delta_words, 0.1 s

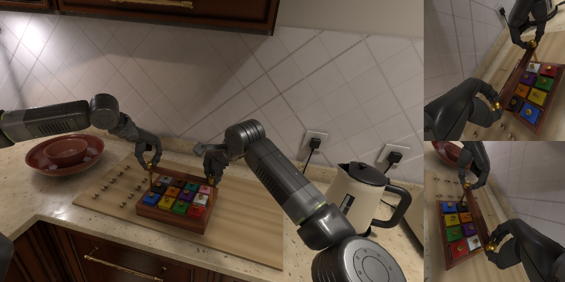R 38 421 520, 1 100 0, -40 1 92, 16, tips 15 32 124, 24 64 125, 6 61 125, -10 40 60, -21 40 55. L -170 420 577, 0 100 -1, -71 -1 -70, 15, tips 16 -32 124, 24 -60 125, 6 -63 125, -10 -40 60, -21 -40 54. Base. Camera 588, 4 49 87, 100 -8 0

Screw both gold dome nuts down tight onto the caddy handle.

R left 2 up 1 near 1 cw 27 close 15t503518494i499491498m500492497r500500498l500500499 L up 1 away 1 cw 26 close 15t501480493i498509497m500511496r500499498l500499498
